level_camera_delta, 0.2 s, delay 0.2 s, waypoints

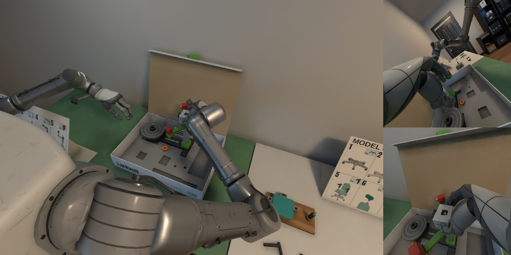R -8 614 676, -60 76 25, 39 1 92, 46, tips 13 19 134, 26 81 136, 7 82 135, -11 47 60. L -291 615 661, 47 87 -18, -81 50 31, 50, tips 13 -18 134, 25 -84 135, 7 -84 135, -11 -43 72. Base. Camera 1678, 1 72 70, 100 -2 0

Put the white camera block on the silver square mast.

R499511500500500500486t503529493i498485497m500486496r500500500 L500500501500500500499t500500500i500500500m500501500r500500500 B500500500
